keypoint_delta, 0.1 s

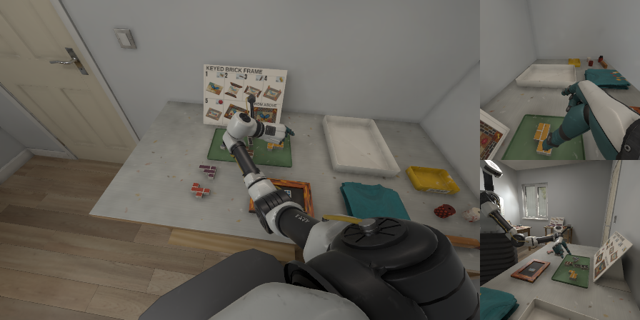R 172 519 584, 35 74 57, 93 -19 -32, 70, tips 15 -11 123, 15 104 124, 6 43 74, -10 40 66, -21 39 60. Base. Camera 663, 1 77 64, 100 -1 0

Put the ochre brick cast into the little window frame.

R514523523485498500479510511t500504501i500496501m500500500r500500500l500500500
